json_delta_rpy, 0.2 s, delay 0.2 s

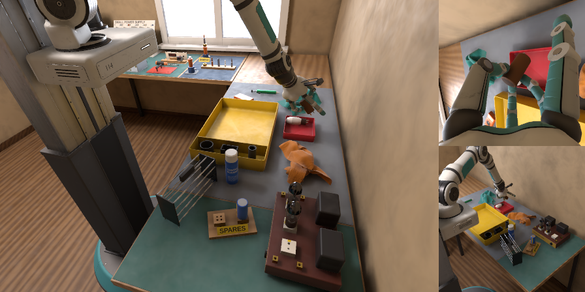R 693 387 149, 45 45 -77, -75 -28 -60, 27, tips 0 -20 145, 96 -31 142, 14 19 146, -12 18 145, -89 -29 145. Base. Camera 636 -552 632, -26 74 -62, 96 29 -6

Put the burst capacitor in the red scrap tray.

{"arm": {"position": {"x": 0.1, "y": 0.1, "z": -0.3}, "rotation": {"roll": -0.2, "pitch": 0.2, "yaw": 0.4}, "grip": 0.08, "thumb": {"thumb_x": 1.0, "thumb_y": -0.9, "thumb_z": 1.0}, "middle": {"middle_x": 1.9, "middle_y": 0.9, "middle_z": 1.0}, "ring": {"ring_x": -0.9, "ring_y": 0.9, "ring_z": 0.9}}}
